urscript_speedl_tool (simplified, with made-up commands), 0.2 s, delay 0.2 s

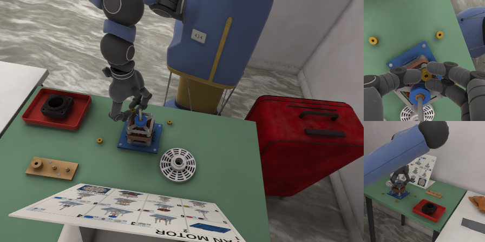R -90 591 457, 7 100 6, 63 -9 77, 5, tips 0 -16 157, 15 12 160, -15 12 160. Base. Camera 688, 11 80 59, 99 -13 0

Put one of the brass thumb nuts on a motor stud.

speedl(in_tool([-0.001, 0.000, 0.004, 0.00, 0.00, 0.00]), a=5)
rq_move(241)
set_thumb([0.000, -0.044, 0.014])
set_index([0.000, 0.041, 0.014])
set_middle([0.000, 0.037, 0.014])
set_base([0.000, 0.000, 0.00])
